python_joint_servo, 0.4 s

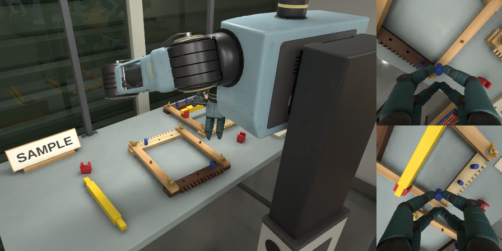R joints 58 27 -67 85 -119 93 8, 507 -117 124, 0 0 -100, -73 -68 0, 10, tips 19 -14 131, 19 12 131, -19 5 131, -19 -7 131. L joints 68 22 -97 122 -115 88 54, 282 10 123, -1 0 -100, 68 -74 0, 9, tips 19 12 131, 19 -14 131, -19 -5 131, -19 7 131. Torso joints 801. Base. Camera -374 525 641, 73 -45 -50, -52 -85 1
right.servo_j([1.011, 0.475, -1.176, 1.480, -2.074, 1.629, 0.137])
right.gripper.move(0.010)
right.move_thumb(0.019, -0.014, 0.131)
right.move_index(0.019, 0.012, 0.131)
right.move_middle(-0.019, 0.005, 0.131)
right.move_ring(-0.019, -0.007, 0.131)
left.servo_j([1.192, 0.381, -1.698, 2.125, -2.010, 1.537, 0.948])
left.gripper.move(0.009)
left.move_thumb(0.019, 0.012, 0.131)
left.move_index(0.019, -0.014, 0.131)
left.move_middle(-0.019, -0.005, 0.131)
left.move_ring(-0.019, 0.007, 0.131)
torso.move(0.801)
base.move(0.000, 0.000, 0.000)

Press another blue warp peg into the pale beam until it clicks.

right.servo_j([1.011, 0.477, -1.175, 1.477, -2.073, 1.626, 0.132])
right.gripper.move(0.000)
right.move_thumb(0.019, -0.009, 0.129)
right.move_index(0.019, 0.004, 0.128)
right.move_middle(-0.019, -0.003, 0.128)
right.move_ring(-0.019, 0.000, 0.127)
left.servo_j([1.192, 0.375, -1.697, 2.119, -2.008, 1.538, 0.947])
left.gripper.move(0.000)
left.move_thumb(0.019, 0.007, 0.129)
left.move_index(0.019, -0.005, 0.128)
left.move_middle(-0.019, 0.003, 0.128)
left.move_ring(-0.019, 0.001, 0.128)
base.move(-0.024, 0.089, 0.121)
